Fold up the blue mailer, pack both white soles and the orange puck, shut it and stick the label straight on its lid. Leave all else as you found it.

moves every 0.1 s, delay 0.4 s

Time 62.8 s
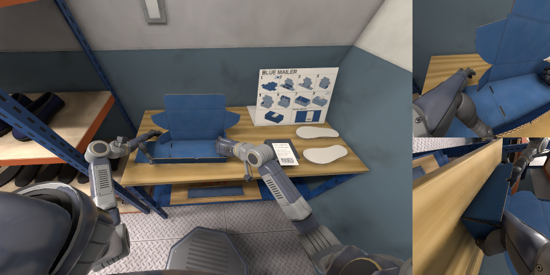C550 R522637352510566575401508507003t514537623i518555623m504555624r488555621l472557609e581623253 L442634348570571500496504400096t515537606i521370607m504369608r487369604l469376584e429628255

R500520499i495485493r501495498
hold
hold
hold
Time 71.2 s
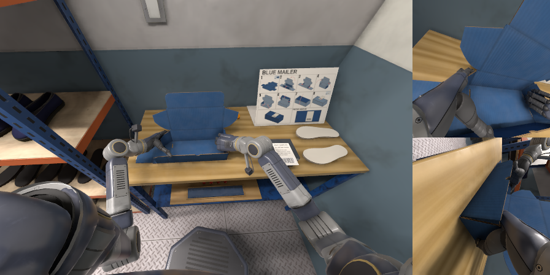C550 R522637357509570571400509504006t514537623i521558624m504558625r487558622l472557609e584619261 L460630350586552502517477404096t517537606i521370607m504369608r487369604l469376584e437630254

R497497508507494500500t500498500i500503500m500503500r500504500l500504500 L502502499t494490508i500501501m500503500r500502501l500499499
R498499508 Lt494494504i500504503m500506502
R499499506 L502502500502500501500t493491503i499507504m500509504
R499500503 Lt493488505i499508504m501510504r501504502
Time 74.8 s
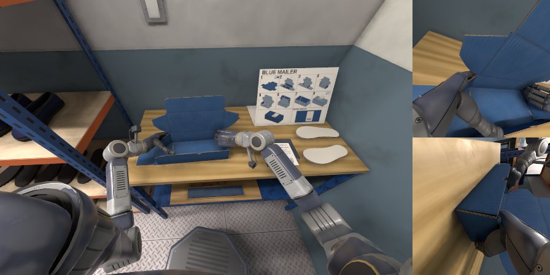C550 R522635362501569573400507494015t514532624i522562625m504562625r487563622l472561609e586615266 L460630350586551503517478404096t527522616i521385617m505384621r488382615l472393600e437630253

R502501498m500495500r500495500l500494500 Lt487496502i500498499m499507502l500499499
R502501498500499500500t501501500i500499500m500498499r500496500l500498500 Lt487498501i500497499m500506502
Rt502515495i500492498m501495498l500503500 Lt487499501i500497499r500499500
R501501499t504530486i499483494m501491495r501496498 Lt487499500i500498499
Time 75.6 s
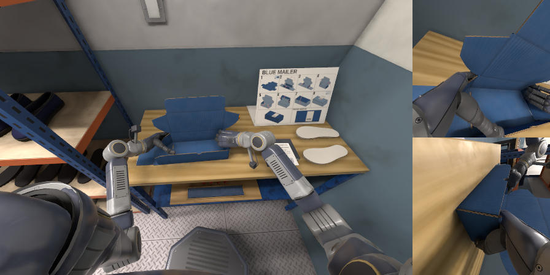C550 R523636362500569573401507493007t515537624i521559624m504558625r487557622l472557610e586615265 L460630350586551503517478404096t528523617i521384618m505386622r488383616l473396603e437630253

Li500499500
R499501499i501483492r500494497 Lt488499501r500499500
R499502499
R499506499
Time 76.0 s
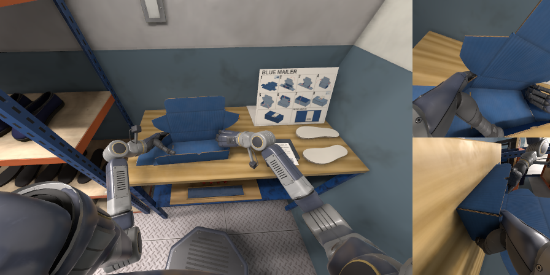C550 R523636362501569573401508493003t515539623i519557624m503557625r488556621l472557610e586615265 L460630350586552504517478404096t527524616i521383617m504386622r488384616l473396603e437630253

R499510499 Lr500501500
R500515499
R500518499t507538478r501495498
R500520499 Lr500499500
R500520500
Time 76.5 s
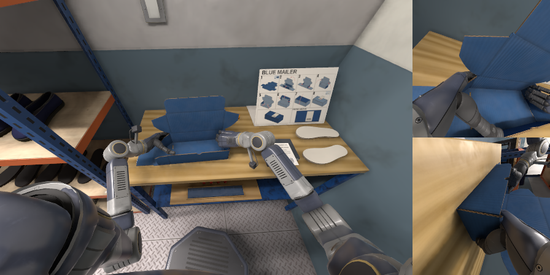C550 R523636362500569573400508494003t514538623i519556624m503556625r487556621l472556610e586615265 L460630350585552504517478404096t527524616i521382617m504386622r488383616l473397603e438630253

R500520500
Lr500501500
hold
hold
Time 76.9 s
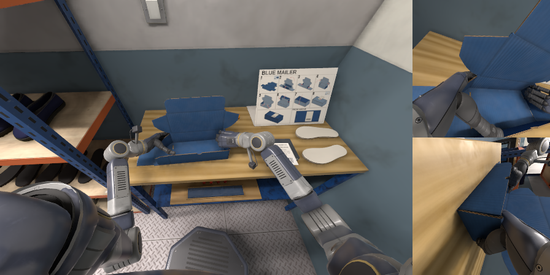C550 R523637363501569572400507494003t512538623i519556623m503556625r487556621l472556610e586616266 L461630351586552504517479404096t527524616i521382617m504386622r488383616l473396602e438630254

hold
hold
R500517500 L500503502
R500515500t508532483i501487494m502491495r501496499 L500504503
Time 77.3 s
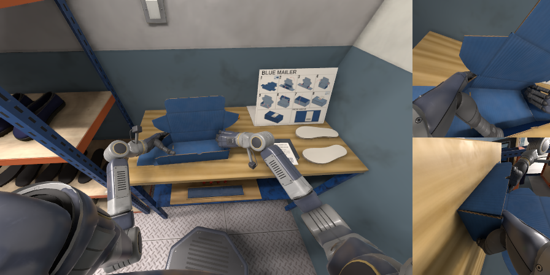C550 R523637363501569572400507495003t512538623i519556623m503557625r487556621l472556610e586616266 L461630351586552504517479404096t527524616i521382617m504386622r488383616l473396602e438630254

R500517500t507525489i502490497m502493497r501497499 L500504503
R500520500t506521491i502493497m502494497
R500524500t505518493i501494498m501495498r500498499 L500503502
R500526500t505516494i500495498
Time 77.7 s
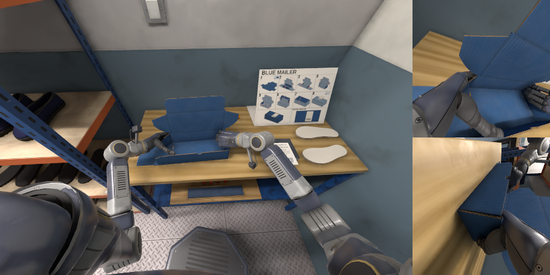C550 R523637363501569572400508495003t512538623i519557623m503557625r487556621l472556610e586616266 L461630351586552504517479404096t527525616i521382617m504386622r488383616l473396602e438630254

R500527500t505515495i500497499m500496499
R501526500t506515495m500497499r500499500
Rt506514496i500498500
R501525501
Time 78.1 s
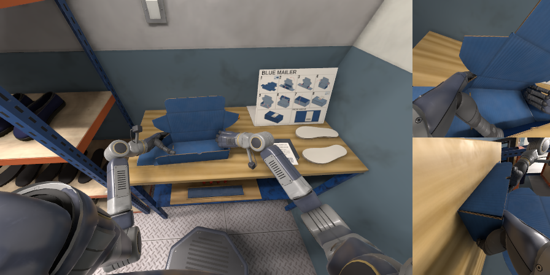C550 R523638363501570572400507495005t511537623i521556624m504557625r488556621l472556610e586616267 L461630351586552504517479404096t527525616i521382617m504387622r488383616l473396602e437630255

Rt506513496
Ri500499499m500498499
Rt505513496 L501503502500500500500t492499501m500503501r500499500l499497498
R501521501 L504500500498494500500t493503499i500497497m500498498r500495497l500496497
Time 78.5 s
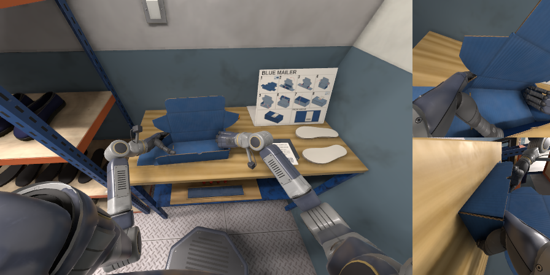C550 R523639362502572570400508496005t511536624i521556624m504556625r487556621l472556610e586615268 L461630351586552504517479404096t527525616i521382617m504387622r488383616l473396602e438630255

R501518501 L504497499496490500500t489508495i500492494m500493494r500491493l498485488
R502515501e499507487 L493496498497494500500t494510493i500489491m500483487r500491492l497482484
R502514501e500506488 L478497496499502501500t494509491m500486489r500492493l498486487
R501513502t504512497 L464500495500510503500m500491492r500494495e469493509
L459502495502514504500t495503495m500497497l499496496e461490511
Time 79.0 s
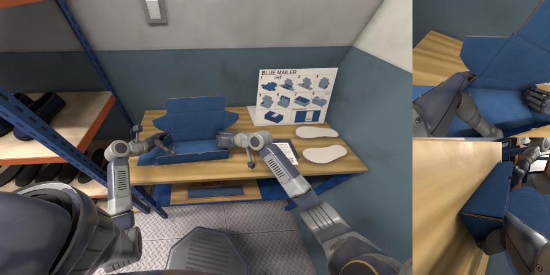C550 R523639362503572569400508495006t511536624i521557624m504556625r487556621l472556610e586615268 L461630351586551506521477405096t524526616i521381616m504387622r488382615l473395602e439631254

L468504496506511505500t499500499l499496496
L483507497509507506500l499496495
R502514501 L496509498512503507500
L503509499513501508500t501500501
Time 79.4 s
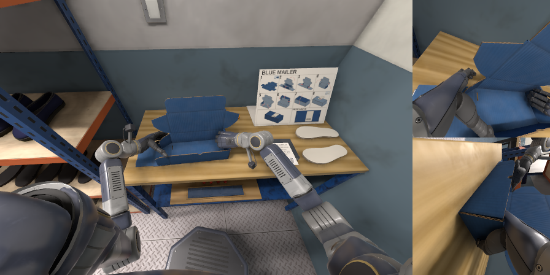C550 R523639362502572570400508494006t512536624i521557624m504557625r487556621l472556610e587615267 L452629349585553504520474405096t516536606i521371607m504371609r487371606l471380589e434630255

L509508499510501510500
R501514501505499501500 L512505499506501512500
L509502500502500508500
hold
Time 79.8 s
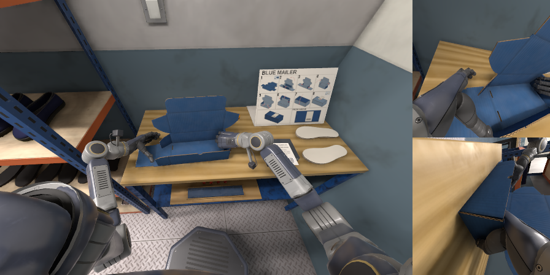C550 R523639362501572570400508494006t513536624i521557624m504557625r487556621l472556610e587615267 L443632347580560501510488401096t514537605i521370607m504370608r487370605l470377585e431629254

hold
Lt502499502i502502502m500502502r498502502l496500500
Lt502499502l498504505
Lt502499503i502505504m499504503r498505503l498503504
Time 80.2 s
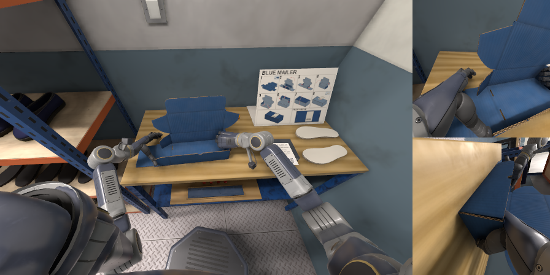C550 R523639362501572570400507494006t513536624i521557624m504557625r487556622l472556610e587615267 L445634347571571507510500400096t512537606i521370607m504370608r487370605l470376585e438630252

Lt502499502i501505503m499504502r498505503l498503504
Lt502498503i501505503m499505502r499505503l498504504
L503501501500499500500t502494505i500505503m500504502r499505503l498504504
Lt503489508i500505503m500503502r500505503l498505504
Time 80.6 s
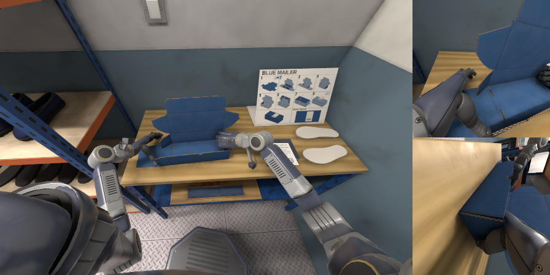C550 R523639362501572570400507494006t513536624i521557624m504557625r487556622l472556610e587615267 L445634347570571507509500400096t511536607i523372609m504371610r486371606l468378587e438630252

Lt503491507i500505503m500503503r500506503l498505504
Lt503489507i500506503m500503502r501506502l499505504
Lt503487507i499506502m500504502r501506502l500504503
Lt503487506i499506502m500505502r501506502l501504503
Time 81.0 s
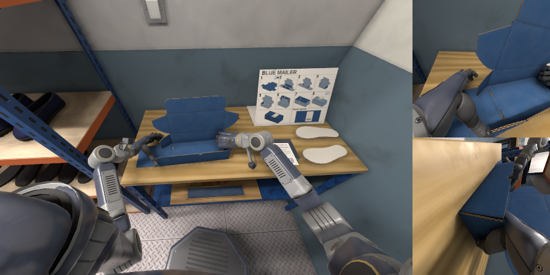C550 R523639362501572570400508494006t513536624i521557624m504557625r487557622l472556610e587615267 L446635347570571507509500400096t510533611i524378613m503377612r484377610l465383593e438630252

Lt503486505i499505502m500504502r500506502l501504503
Lt503486505i500504502m500504502r500506502l501504503
Lt501503499i499502502m501502502r501502502l504501501
Lt501510497i500504502m500504502r501505502l503503502
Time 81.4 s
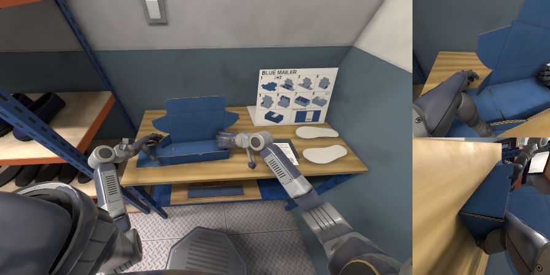C550 R523639362501572570400508494006t513536624i521557624m504557625r487557622l472556610e587615267 L445635347570571507510501400096t511522619i523385616m503380615r485385613l464389598e438630252

Lt504509497i500505502m500504502r500506501l501505503
Lt507494503i500506502m500505502r500506501
Lt502492503i500505502m500505502r500505501l500505503
Lt496492502i500505501m500505501r500504501l501505502
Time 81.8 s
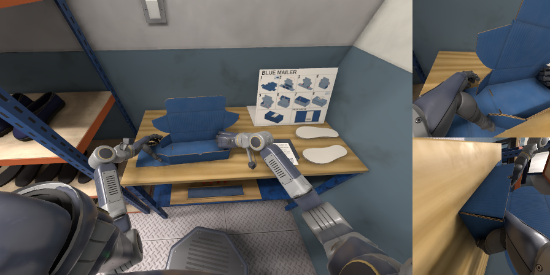C550 R523639362501572570400507494006t513536624i521557624m504557625r487557622l472556610e587615267 L446635347570571507510500400096t514510624i523390619m503385618r485391615l466393601e439630252

Lt497497500i500505501m500505501r500504501l501505502
Li500505501m500505501r500504501l501505502
Li500504501l501505502
Lt500498501i500504501m500504501r500503501l501505502
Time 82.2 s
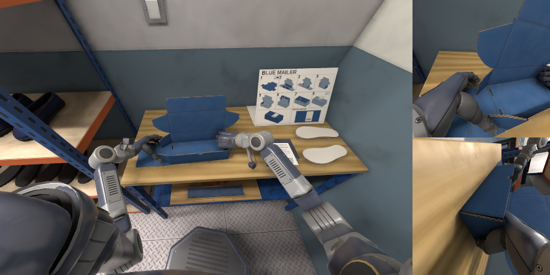C550 R523639362501572570400507494006t513536624i521557624m504557625r487556622l472556610e587615267 L446635347570571507510500400096t518514623i522397621m504391620r486398617l467398604e439630252

Li500504501m500504501r500503501
Li499504501r500503501
Lt500497501i499504501m500504501r501504501
Li500504501m500504501r501504501
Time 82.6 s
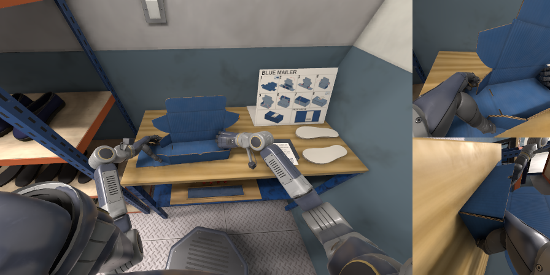C550 R523639362501572570400507494006t513536624i521557624m504557625r487556622l472556610e587615267 L446635347570571507510500401096t515512622i522403623m504397622r486403618l468404606e439630252

Li500504501r501504501
L503500500
hold
hold
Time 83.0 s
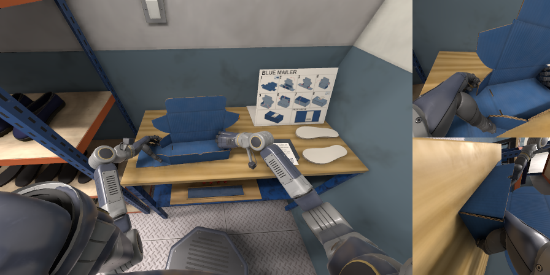C550 R523639362501572570400507494006t513536624i521557624m504557625r487557622l472556610e587615267 L446635347570571507510500401093t514512623i522408624m504401623r486407619l468405607e439630252

Li500505500m500504501r500504501
hold
Lm500504501r500504501
Lm500504501r500505500
